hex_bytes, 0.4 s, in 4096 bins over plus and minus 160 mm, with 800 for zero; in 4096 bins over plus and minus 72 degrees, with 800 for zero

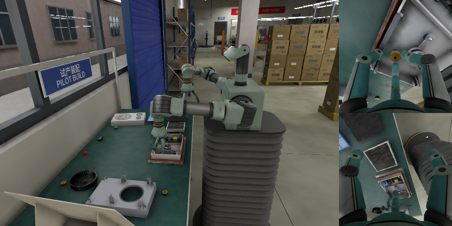R 115 502 1484, -1 100 0, 53 0 -85, 142, tips 0 -82 147, 71 41 146, -71 41 146. L -82 676 1142, 0 100 0, 58 0 82, 28, tips 0 21 145, 20 -11 146, -19 -11 146. Base. Camera 1545, -1 36 93, 100 3 0

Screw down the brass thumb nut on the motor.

8017FF8008008008000008008008008008008008008008008078037CF7FE800429DCE8007CF8127D380D80A82881780E800800800
